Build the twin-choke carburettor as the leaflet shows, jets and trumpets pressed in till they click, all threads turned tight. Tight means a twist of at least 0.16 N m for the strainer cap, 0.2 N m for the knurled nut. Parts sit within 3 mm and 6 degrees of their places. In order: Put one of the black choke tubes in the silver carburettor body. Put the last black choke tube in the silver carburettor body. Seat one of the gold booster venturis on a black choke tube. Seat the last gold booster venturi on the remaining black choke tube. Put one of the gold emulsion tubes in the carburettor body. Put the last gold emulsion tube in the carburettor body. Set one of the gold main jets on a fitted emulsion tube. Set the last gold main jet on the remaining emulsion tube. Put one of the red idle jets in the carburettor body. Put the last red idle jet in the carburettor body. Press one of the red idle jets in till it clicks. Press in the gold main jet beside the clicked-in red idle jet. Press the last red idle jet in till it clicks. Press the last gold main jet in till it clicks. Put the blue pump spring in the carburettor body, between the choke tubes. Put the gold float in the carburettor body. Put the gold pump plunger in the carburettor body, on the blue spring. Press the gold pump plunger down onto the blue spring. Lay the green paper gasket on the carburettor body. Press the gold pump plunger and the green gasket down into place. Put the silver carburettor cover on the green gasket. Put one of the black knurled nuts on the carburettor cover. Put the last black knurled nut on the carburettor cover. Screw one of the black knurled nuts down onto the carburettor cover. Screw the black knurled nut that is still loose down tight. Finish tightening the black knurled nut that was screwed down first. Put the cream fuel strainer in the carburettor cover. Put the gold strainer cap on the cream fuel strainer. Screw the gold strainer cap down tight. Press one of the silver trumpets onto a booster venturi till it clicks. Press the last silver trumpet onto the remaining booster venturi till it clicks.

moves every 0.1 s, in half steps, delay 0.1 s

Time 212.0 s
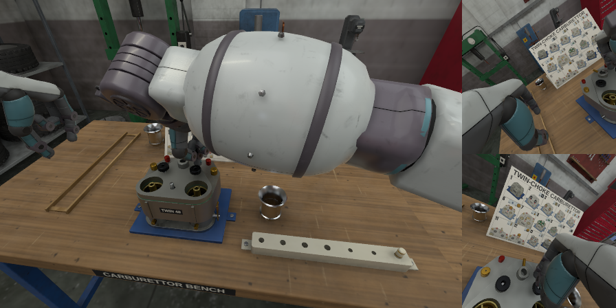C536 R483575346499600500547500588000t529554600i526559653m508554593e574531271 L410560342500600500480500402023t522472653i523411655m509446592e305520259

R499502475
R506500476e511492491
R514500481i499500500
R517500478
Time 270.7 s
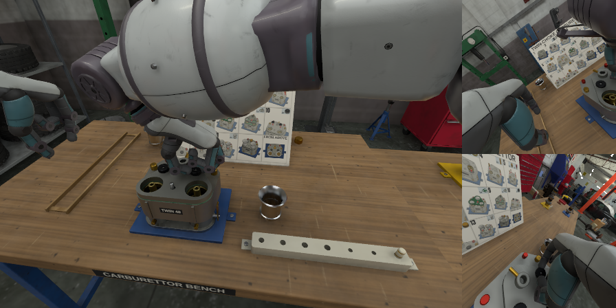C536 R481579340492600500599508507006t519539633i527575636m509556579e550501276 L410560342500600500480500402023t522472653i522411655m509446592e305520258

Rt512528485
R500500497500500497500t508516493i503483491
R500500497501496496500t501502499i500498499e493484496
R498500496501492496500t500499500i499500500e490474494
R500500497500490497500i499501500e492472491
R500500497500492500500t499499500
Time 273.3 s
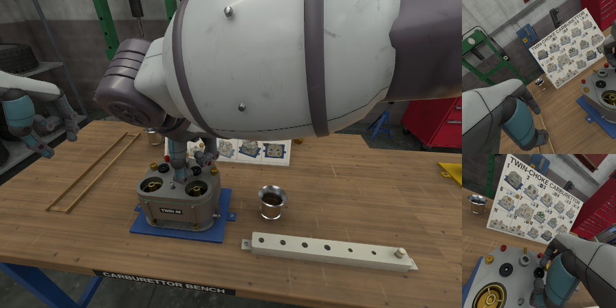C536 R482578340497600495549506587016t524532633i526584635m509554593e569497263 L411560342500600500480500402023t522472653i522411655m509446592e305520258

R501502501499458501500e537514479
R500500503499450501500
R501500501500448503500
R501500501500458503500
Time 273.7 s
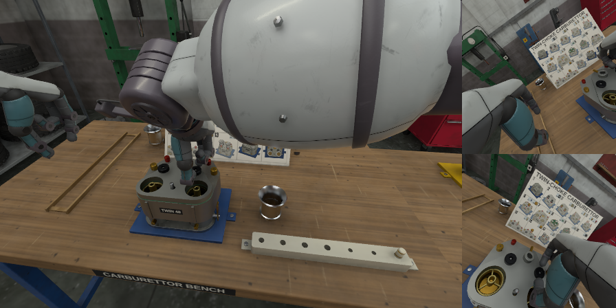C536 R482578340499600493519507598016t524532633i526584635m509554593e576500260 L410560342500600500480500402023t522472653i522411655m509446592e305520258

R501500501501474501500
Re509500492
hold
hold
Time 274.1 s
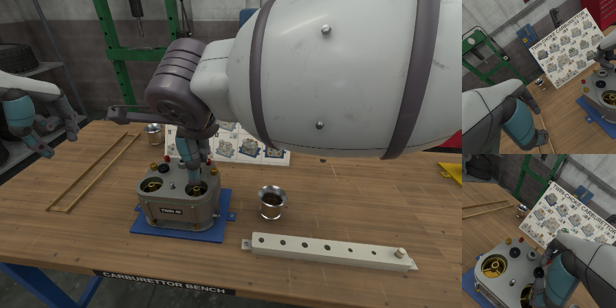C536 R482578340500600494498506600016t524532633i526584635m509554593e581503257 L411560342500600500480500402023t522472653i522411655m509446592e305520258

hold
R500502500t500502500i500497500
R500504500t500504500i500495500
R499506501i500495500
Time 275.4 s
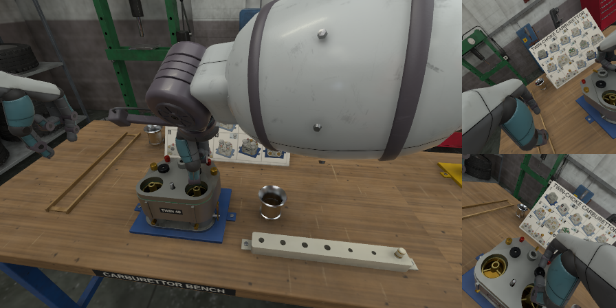C536 R482579340500600494498506600007t524537632i527576635m509553589e581503257 L410560342500600500480500402023t522472653i522411655m509446592e305520259

R500500497501504501500t503526487i505474484m500500496
R500500497501516501500t504526487i506473483m500500496
R500500497500528500500t504527486i506472482m500500496
R500500497500534500500m500500496e477482511
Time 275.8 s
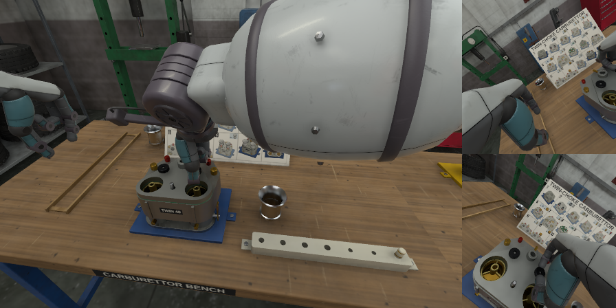C536 R482579340499600494506506600006t523539632i527576636m509554584e580503258 L410560342500600500480500402023t522472653i522411655m509446592e305520259

R501500496500538500500t505527486i506471481m500501497
R501500496501540499500m500501498
R503500497501538499500
R503500497501528499500t508527486m500501498
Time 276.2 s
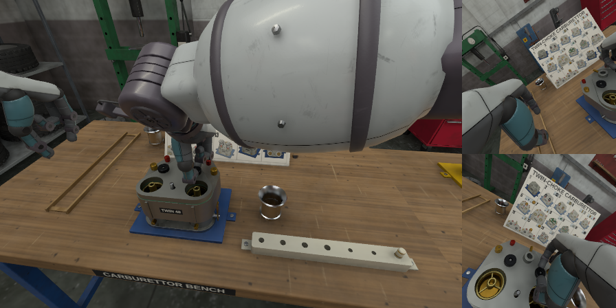C536 R482579340497600495531506595006t520539632i527576636m509555580e575500261 L410560343500600500481500402023t522472653i522411655m509446592e305520258

R503500497501520499500
R503500497501516499500e483488507
R503500497501516499500
R501500499500500500500
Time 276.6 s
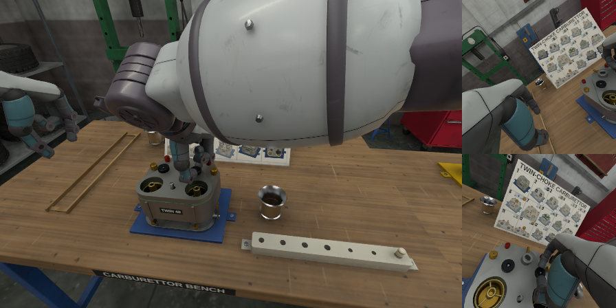C536 R482579340496600495544506590006t520539632i527576636m509556578e571499263 L410560343500600500480500402023t522472653i522411655m509446592e305520258

hold
R501500499
hold
hold
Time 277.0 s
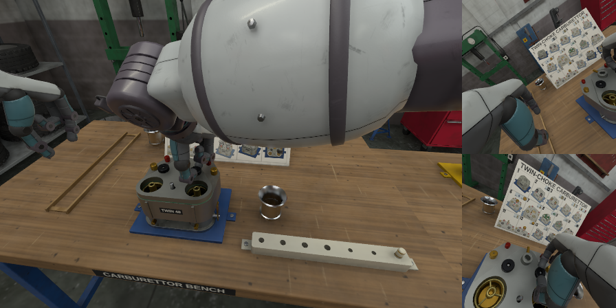C536 R482579340496600495542507590006t520539632i527576636m509556578e572499263 L411560342500600500480500402023t522472653i522411655m509446592e305520258

Rt509526487i505472482
R501500499501498499500t505513495i502485493
R503500497503494497500t500499500i500499500
R503500497503492497500i500501500
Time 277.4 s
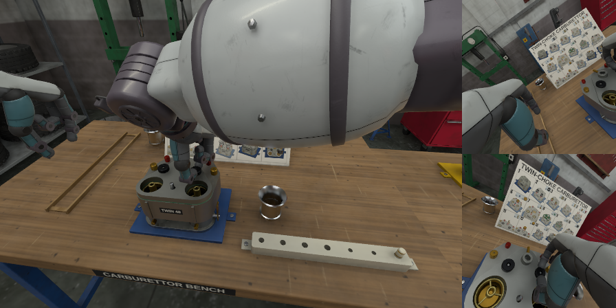C536 R482579340496600495541506591006t520539632i527576636m509556578e572499263 L410560343500600500480500402023t522472653i522411655m509446592e305520258

R503502497501492499500t500499500
R501500499500492500500t500499500i500500499
R501498499t500498500i500501500
R501498499500498500500t500494500i499505499m500500502
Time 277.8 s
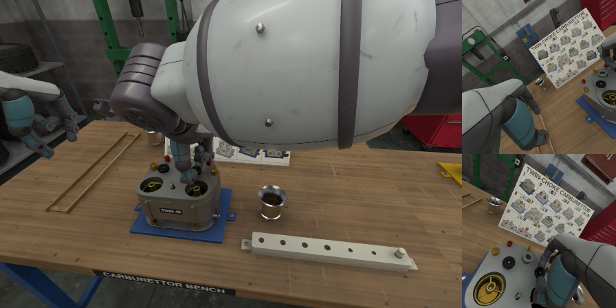C536 R482579340498600495535505593009t520537632i527579637m509556578e573499262 L410560342500600500480500402023t522472653i522411655m509446592e305520258

Rt502494501i498508499m500499507
Rt503496501i498507498
Ri499502499m500500507
R501496501t502500500m500500507
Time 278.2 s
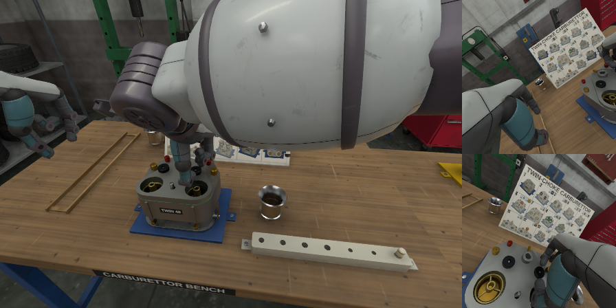C536 R482579339498600495535505593018t522532633i525586635m509554585e573499262 L410560342500600500480500402023t522472653i522411655m509446592e305520258

R501480501i500498500m500500507
R500462500
R499454499e499478489
R500460500m500500501e499478489
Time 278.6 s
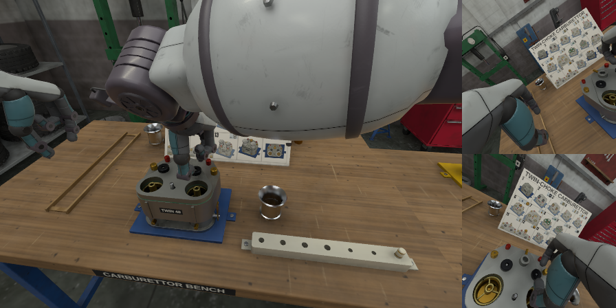C536 R482573340498600495535505593017t523532633i525585635m509554592e574498261 L410560342500600500480500402023t522472653i522411655m509446592e305520258

R500476500
hold
Rt501500500
hold
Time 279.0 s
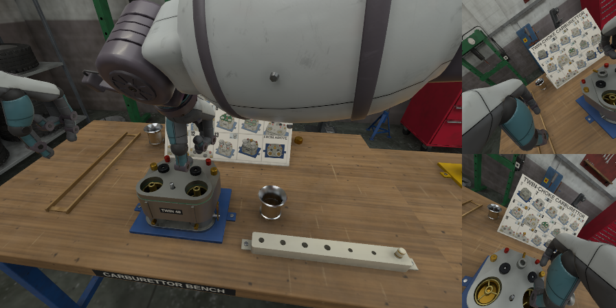C536 R482569339498600495535505593017t524532633i525584635m509554593e573495259 L410560342500600500480500402023t522472653i522411655m509446592e305520258

hold
R500500500t501497505i499505507
Rt500485516i497518517
Rt499472520i496534518
Rt498465514i498534510
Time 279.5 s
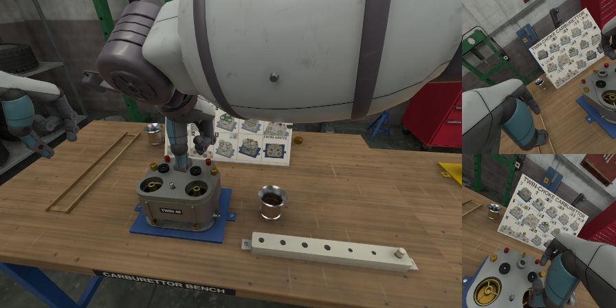C536 R482569339498600495535505593024t525528639i524591644m509554593e573495259 L410560342500600500480500402023t522472653i522411655m509446592e305520258

Rt499470504i500526501
Rt498482499
Rt498490498i500505499
hold
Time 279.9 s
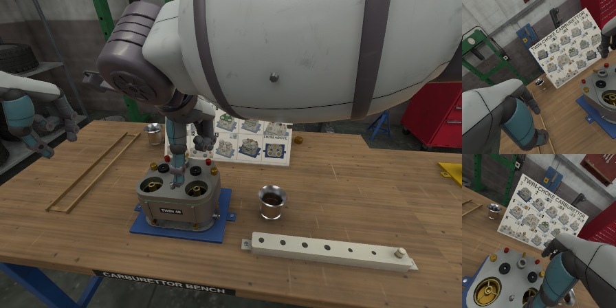C536 R482569339498600495535505593081t523490653i522629653m509554593e573495259 L410560342500600500480500402023t522472653i522411655m509446592e305520259

hold
R512488495500502500500t500507502i500498501e515512495
R532478488501504499500t500511502i500495502e533524487
R564480477503508500500t500513501i499492502
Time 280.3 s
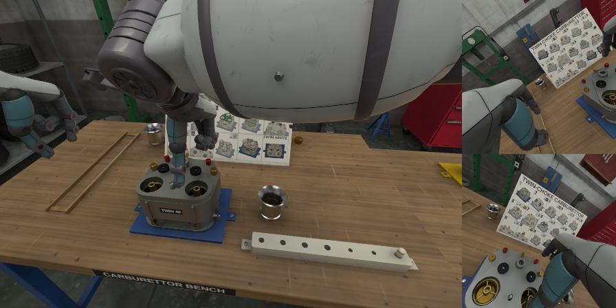C536 R484568339498600495536505593082t521489653i522629653m509554593e574496259 L410560343500600500480500402023t522472653i522411655m509446592e305520258

R592492466503510500500t500512500i500490501
R605502460501512499500t500509499i500490500e580530437
R610508458503512497500t500509500i500492499e580548437
R611518460503512497500t500510500i500492499e580546429
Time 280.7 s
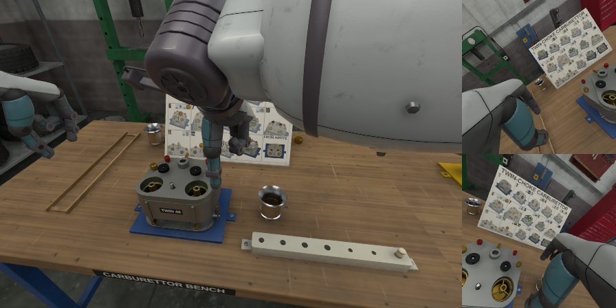C536 R503566332498600498543503590060t521504653i522615655m509554593e588501249 L411560342500600500480500402023t522472653i522411655m509446592e305520258

R611526460503512497500t500511500i500491500e575540422
R611530457503512497500t500512500i500490500e569536417
R611532457503512497500t500510500i500490500e564536413
R612532458501512499500t500509500i500489500e559538410
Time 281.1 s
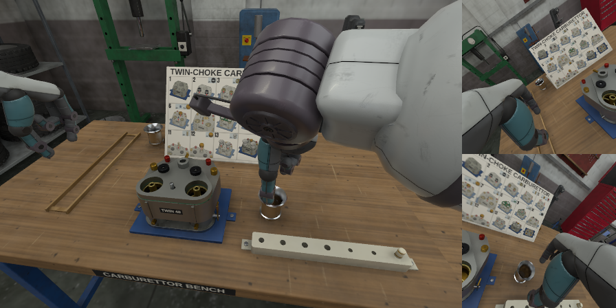C536 R527572323500600501551499586042t521517653i522604655m509554593e605511232 L410560342501600500480500402023t522472653i522411655m509446592e305520258

R612532458501512499500t500508500i500489500e553540408
R612534458503512497500t500508500i501489500e549546407
R612534458503512497500t500509500i501489500e543546404
R611534460503512497500t500509500i501489500e537542402
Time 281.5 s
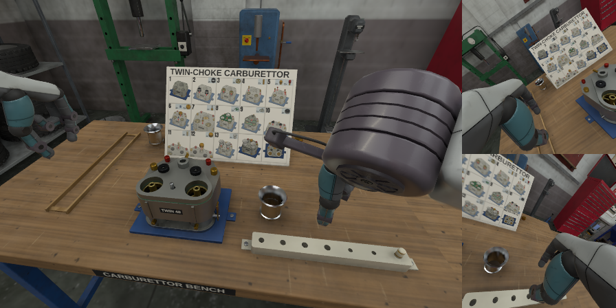C536 R551579314501600503558497581025t521527653i522591655m509554593e617520212 L410560342501600500480500402023t522472653i522411655m509446592e305520258

R610534458503512497500t500505500i500493500
R607532459503512497500t500502499i500496499m500500499
R600532460503512497500t500499500i500499500m500500501
R576532472503510497500t500502500i500497500m500500501
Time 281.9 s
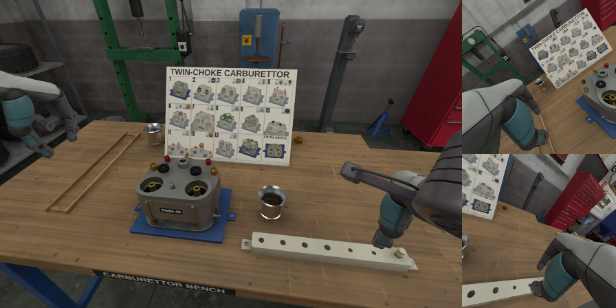C536 R574586305503600505565495576014t521533653i523582654m509554592e623530191 L410560342501600500480500402023t522472653i522411655m509446592e305521258

R546530485m500500501
R519518493t500501500i500499500
R504506498499502499500t501505499i501495499m500500498
Rt500501500i500499500m500500499
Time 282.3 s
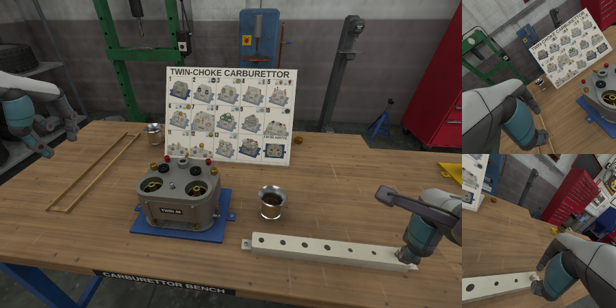C536 R583591302504600505567493574012t521535653i523580655m509554593e625536181 L410560342500600500480500402023t522472653i522411655m509446592e305521259

Rt500501500i500499500
R501502501t500504499i500496499m500500499
R506510508t499500500i500501500m500500501e500494503
R512520513t500501500i500499500e499496507
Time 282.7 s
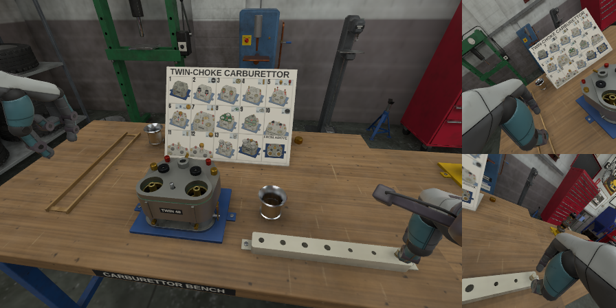C536 R583591302504600505568494573007t522538652i524576654m509554592e625536182 L410560342500600500480500402023t522472653i522411655m509446592e305521259

R509530511t500498501i500503501e500498503
R504536504t500500501i500501501
R500522503t500503500i500497500
R500510500t500505500i500495500
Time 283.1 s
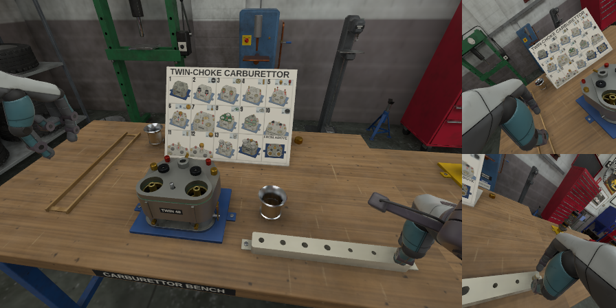C536 R584597304504600505568494573009t521537653i524579655m509554593e625535183 L410560342500600500480500402023t522472653i522411655m509446592e305520259

Rt500506500i501495500
R499502499501500501500i501496500
Rt500504500i501495500
Rt499500500i500497500
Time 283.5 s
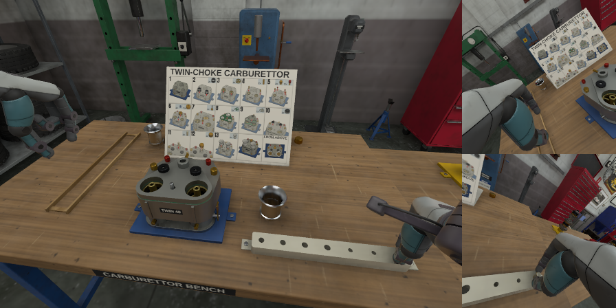C536 R584598304504600505568494573001t522543653i524573655m509554593e625536183 L410560342500600500480500402023t522472653i522411655m509446592e305520258

Rt500504499i500496499m500500499
Rt501509497i501493497m500500496
Rt502513496i502490496
Rm500500496
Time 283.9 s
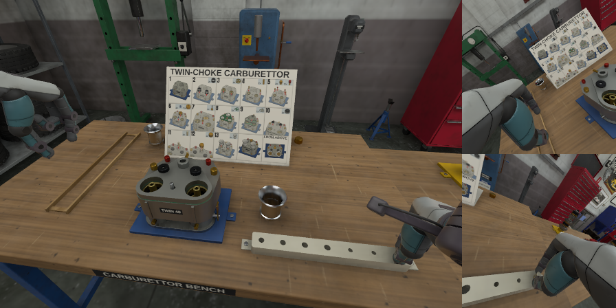C536 R584598304504600505568494573000t521544653i524572655m509554591e625536182 L410560342500600500480500402023t522472653i522411655m509446592e305520259

R500496500i501489497m500500496
R500478500m500500496
R499460501500498500500m500500496
R486456506500496500500
